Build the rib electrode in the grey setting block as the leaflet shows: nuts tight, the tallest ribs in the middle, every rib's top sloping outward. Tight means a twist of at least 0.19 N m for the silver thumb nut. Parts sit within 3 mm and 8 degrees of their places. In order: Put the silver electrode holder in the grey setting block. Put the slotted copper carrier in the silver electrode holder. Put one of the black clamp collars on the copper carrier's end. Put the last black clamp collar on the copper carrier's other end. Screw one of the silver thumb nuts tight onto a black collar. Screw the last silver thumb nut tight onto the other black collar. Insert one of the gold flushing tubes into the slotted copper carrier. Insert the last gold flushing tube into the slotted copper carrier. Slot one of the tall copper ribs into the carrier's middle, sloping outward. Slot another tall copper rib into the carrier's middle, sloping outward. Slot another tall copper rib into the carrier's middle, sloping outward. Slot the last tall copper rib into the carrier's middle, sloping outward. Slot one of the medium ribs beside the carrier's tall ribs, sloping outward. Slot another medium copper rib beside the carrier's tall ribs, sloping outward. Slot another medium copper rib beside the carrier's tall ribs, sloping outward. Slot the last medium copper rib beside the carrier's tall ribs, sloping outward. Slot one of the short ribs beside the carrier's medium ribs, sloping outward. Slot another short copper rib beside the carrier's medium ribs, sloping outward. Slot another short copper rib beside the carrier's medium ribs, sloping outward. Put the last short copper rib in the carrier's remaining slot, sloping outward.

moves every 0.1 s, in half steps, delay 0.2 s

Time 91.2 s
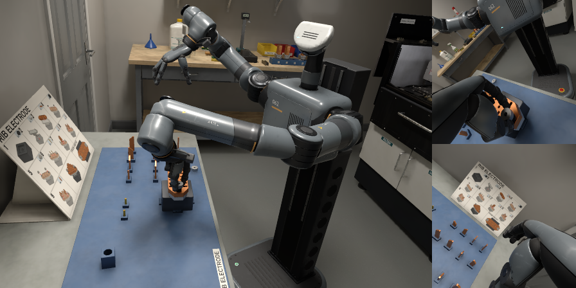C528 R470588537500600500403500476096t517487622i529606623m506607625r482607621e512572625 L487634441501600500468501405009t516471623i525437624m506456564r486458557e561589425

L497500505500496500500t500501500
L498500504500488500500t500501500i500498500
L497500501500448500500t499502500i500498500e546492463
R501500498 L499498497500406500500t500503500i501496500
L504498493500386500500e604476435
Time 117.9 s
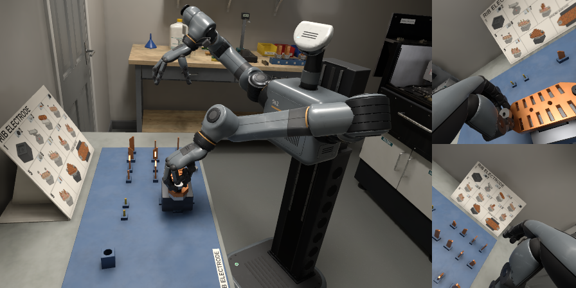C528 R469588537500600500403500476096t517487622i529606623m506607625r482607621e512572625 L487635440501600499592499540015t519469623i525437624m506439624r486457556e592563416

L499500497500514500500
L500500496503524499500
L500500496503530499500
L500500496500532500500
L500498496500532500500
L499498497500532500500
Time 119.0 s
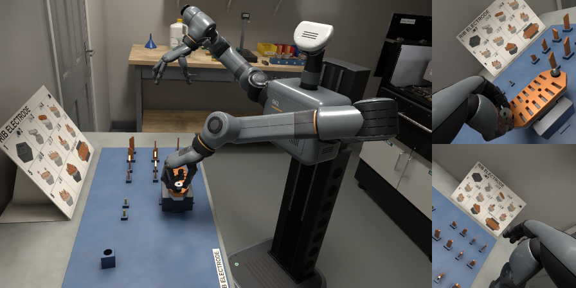C528 R469588537500600500403500476096t517487622i529606623m506607625r482607621e512572625 L488635440501600500600499498015t518469623i525436624m506439624r486457556e596564414

Lt497482494i499510497m500507497
Lt499495498i500503499m500502499
Lt500501500i500499500m500499500
Lt499501500i500499500m500499500
Lt499501500i500498500m500498500
Lt499501500i500498500m500497500
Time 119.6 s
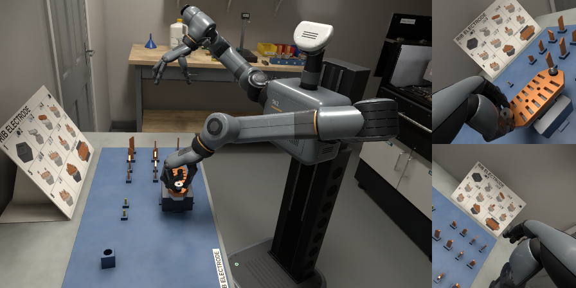C528 R469588537500600500403500476096t517487622i529606623m506607625r482607621e512572625 L487635440501600500600499497019t519472623i525434625m506438624r486457556e596564414

Lt499505500i501494500m500492500r500501502
Lt498508500i501494500m500491500r500501505
Lt498506500i500496500r500501505
Lt499503500m500497500r500501505
L502498501r500501505
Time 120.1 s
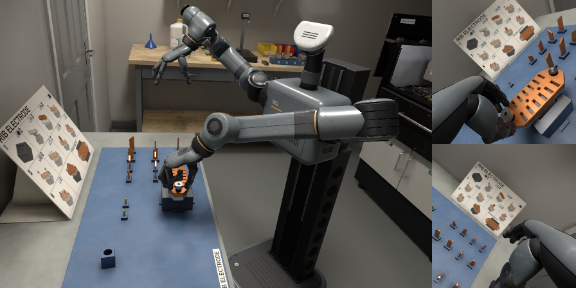C528 R469588537500600500403500476096t517487622i529606623m506607625r482607621e512572625 L487634440501600500600499497034t517479624i526428625m506428624r487458561e596564414

L502490501r500501505
L500480500
L500472500
L500472500
L500482500
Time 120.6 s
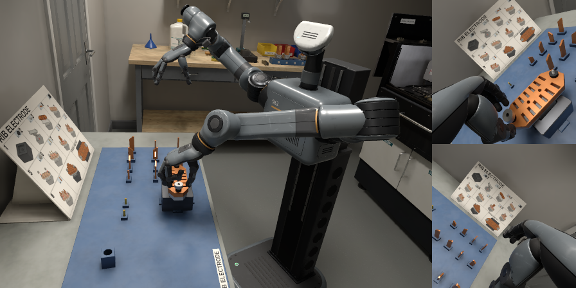C528 R469588537500600500403500476096t517487622i529606623m506607625r482607621e512572625 L488631440502600500600498496035t517479624i526428625m506428624r487460567e597563415

hold
hold
L500494500
L504466497500498500500
L510436494500496500500e519478508
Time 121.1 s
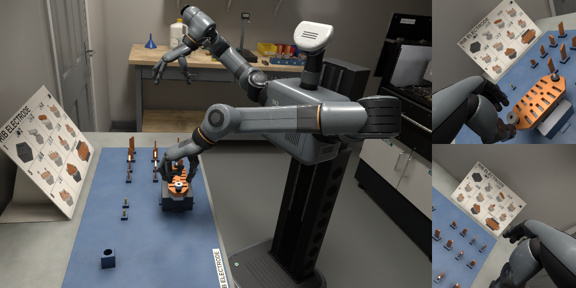C528 R469588537500600500403500476096t517487622i529606623m506607625r482607621e512572625 L487628440502600500600498496035t517479624i526428625m506428624r487460567e597562415

L519420490500492500500e529474509
L530416482500486500500e537478506
L538422475500480500500e545482505
L546426468498476499500
L554432463498472499500
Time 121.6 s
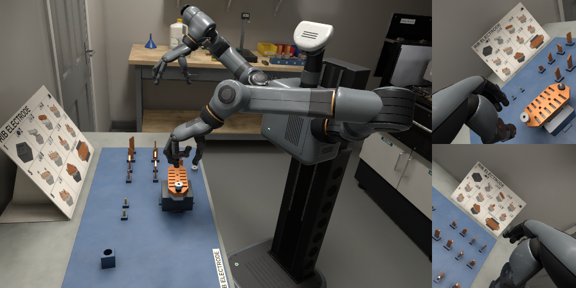C528 R469588537500600500403500476096t517487622i529606623m506607625r482607621e512572625 L495607435501600500600499509035t517479624i526428625m506428624r487460567e606557416

L560436459501470498500
L565440458501468498500
L569444455498464499500
L571448452498462499500
L574450451501462498500
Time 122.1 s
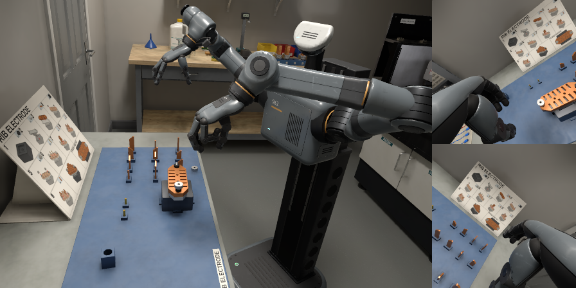C528 R469588537500600500403500476096t517487622i529606623m506607625r482607621e512572625 L510592425501600500593499536035t517479624i526428625m506428624r487460567e622557417

L575452449501462498500
L575452449499462497500
L575452449498462499500
L575452449498462499500
L575452449499462497500
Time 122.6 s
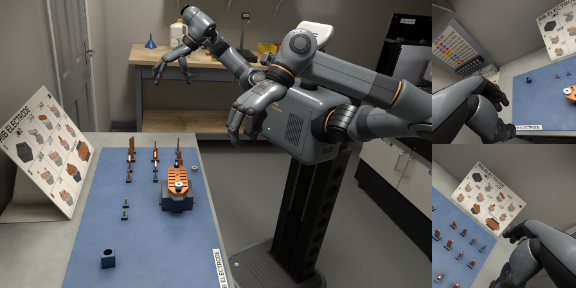C528 R469588537500600500403500476096t517487622i529606623m506607625r482607621e512572625 L530578411501600500575499566035t517479624i526428625m506428624r487460567e634562418

L571456452499462497500
L557480460499470497500
L540504471500478500500
L520510483
L506504494499496497500
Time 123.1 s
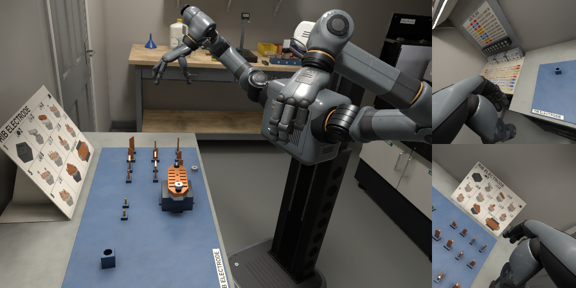C528 R469588537500600500403500476096t517487622i529606623m506607625r482607621e512572625 L546571400501600500553499585035t517479624i526428625m506428624r487460567e640566419

hold
hold
hold
R504500497498500499500
R507504490496500495500
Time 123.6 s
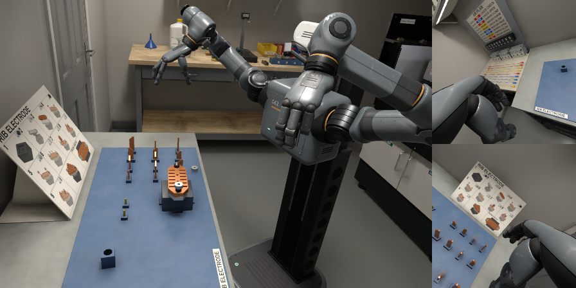C528 R469588537500600499403500476096t517487622i529606623m506607625r482607621e512572625 L547571399502600500552499586035t517479624i526428625m506428624r487460567e640566419

R513508484492500494500
R521512477488500489500
R530514468483500482500
R539514460476500476500
R548516453472502472500
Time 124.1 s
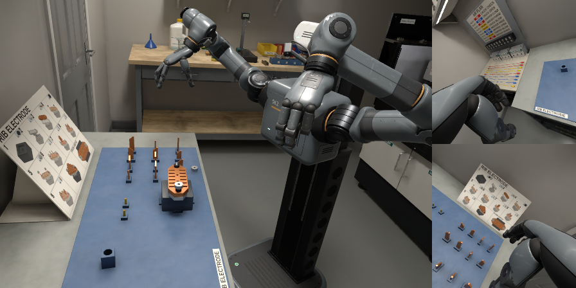C528 R474591532509599490403506476096t517487622i529606623m506607625r482607621e512573625 L547571399502600500552499586035t517479624i526428625m506428624r487460567e640566419

R556514450470506466500
R563508445468508458500
R569504442465512450500
R572496441463516442500e502500501
R574486442463520433500e504500502
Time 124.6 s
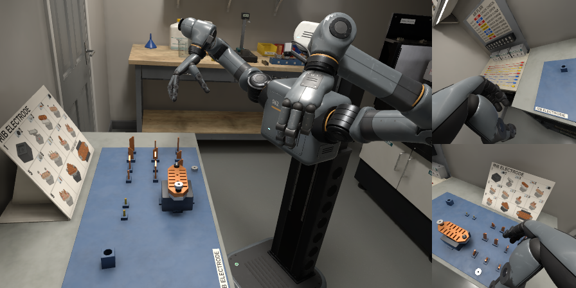C528 R491593516540584462409533476096t517487622i529606623m506607625r482607621e511574624 L547571399502600500552499586035t517479624i526428625m506428624r487460567e640566419

R573474444465526425500e499504502 L502500501
R566464444468530415500e497506501
R553454447470536407500
R537448452475540398500
R516446457482544389500
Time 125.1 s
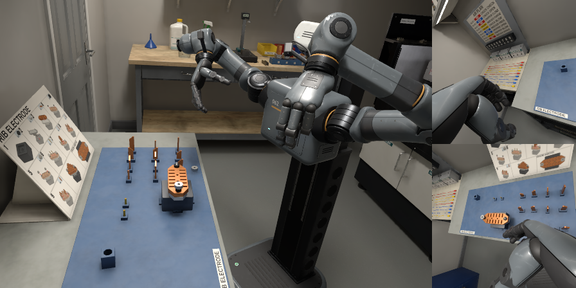C528 R511583500566525430446581478096t517487622i529606623m506607625r482607621e510575624 L547572399502600500552499586035t517479624i526428625m506428624r487460567e640566419

R495450459488546381500
R470460462496548376500 L500500500
R447476467501550369500
R431496472505550367500e501504503
R419516478509550367500
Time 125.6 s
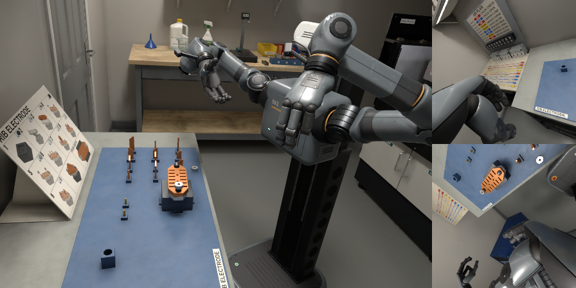C528 R505569489519465408541588475096t517487622i529606623m506607625r482607621e509579624 L547572399502600500552499586035t517479624i526428625m506428624r487460567e640566419

R410534482511552368500
R405552486512552375500
R406566493513552385500e491510495
R411572498516554397500e489502490
R420572501521552414500
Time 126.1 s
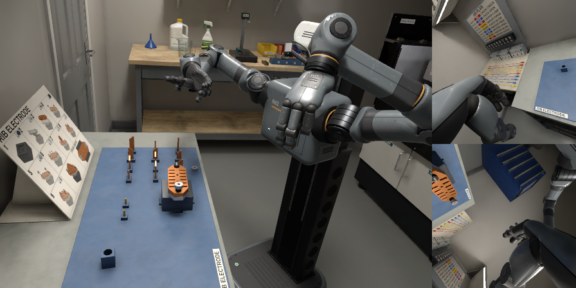C528 R479581484446500416584507447096t517487622i529606623m506607625r482607621e507581623 L547572399502600500552499586035t517479624i526428625m506428624r487460567e641566419

R434574506528548431500
R451570508533542443500e475508475
R471564512538534454500
R496560516543522462500
R517552518547512466500
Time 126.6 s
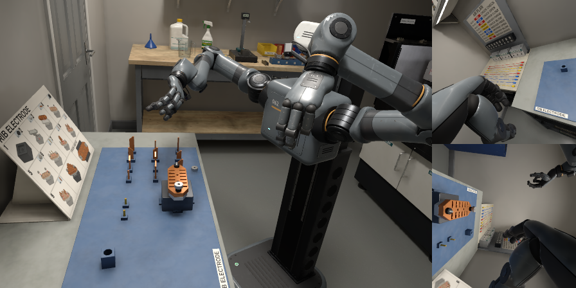C528 R463602486435557450550482415096t517487622i529606623m506607625r482607621e501582618 L547572399502600500552499586035t517479624i526428625m506428624r487460567e640566419

R534544520548504469500
R547538523545496470500
R552530525542490468500
R556522527536488467500e487490477
R554514526529486470500e491488482
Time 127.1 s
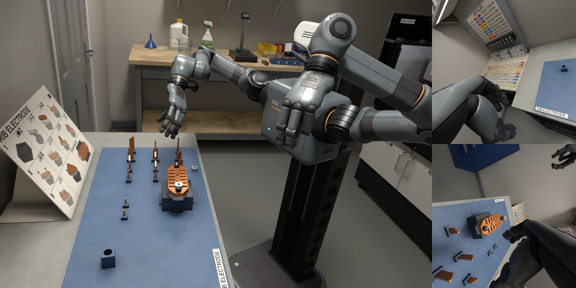C528 R475616494459590485548507412096t517487622i529606623m506607625r482607621e496580610 L547572399502600500552499586035t517479624i526428625m506428624r487460567e640566419

R551508523522486471500e492494485
R549502519518486471500e492496485
R542496515512488473500e495496488
R536494512509488475500e496498491
R533492511506490476500e497500494
